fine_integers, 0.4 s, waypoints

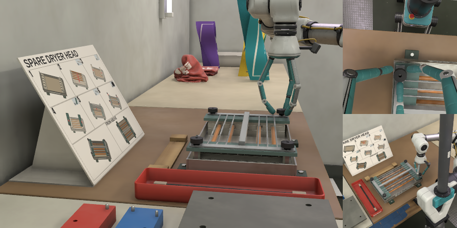R 356 -121 68, 0 0 -100, 41 91 0, 33, tips 0 -23 200, 20 12 199, -20 12 200. Camera 368 1149 325, 22 -95 -21, -97 -23 0
35583,-12082,6848,-6570,-30684,-16,3337,0,-2306,19978,1985,1177,19945,-1988,1180,19959

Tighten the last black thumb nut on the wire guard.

35566,-12056,6839,-8318,-30238,-39,1963,0,-1359,19979,1418,828,19944,-1318,827,19959
